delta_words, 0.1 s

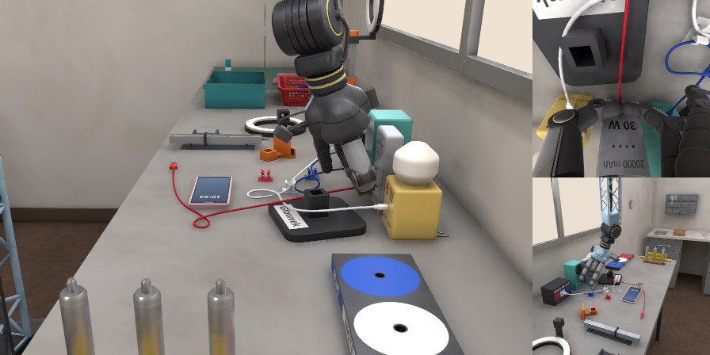R 157 308 807, 35 93 10, -14 -5 99, 0, tips 0 -12 158, 30 109 168, 0 10 160, -30 110 168. Camera 351, 0 34 94, 100 -1 0

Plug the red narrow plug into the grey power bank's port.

R right 1 tipaway 0t500502499i500500500m500497498r500500500
